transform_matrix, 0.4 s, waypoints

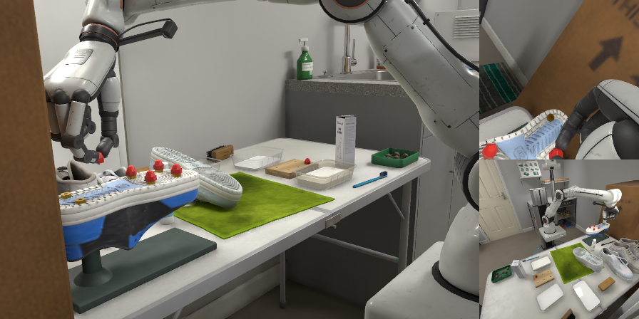R 557 386 891, 0 -1 -100, -44 90 -1, 2, tips 24 49 155, 26 81 157, 9 65 89, -14 61 80, -31 59 72. Base. Camera -112 767 1072, 66 -71 -24, -74 -67 -3
matrix: -0.897 -0.441 0.004 0.557 -0.441 0.897 -0.013 0.386 0.002 -0.013 -1.000 0.891; gripper: 0.002; thumb: 0.024 0.049 0.155; index: 0.026 0.081 0.157; middle: 0.009 0.065 0.089; ring: -0.014 0.061 0.080; little: -0.031 0.059 0.072
base: 0.000 0.000 0.000

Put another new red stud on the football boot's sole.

matrix: -0.714 -0.700 -0.001 0.546 -0.700 0.714 -0.005 0.452 0.004 -0.003 -1.000 0.885; gripper: 0.000; thumb: 0.025 0.054 0.152; index: 0.027 0.076 0.154; ring: -0.014 0.062 0.079; little: -0.030 0.058 0.073
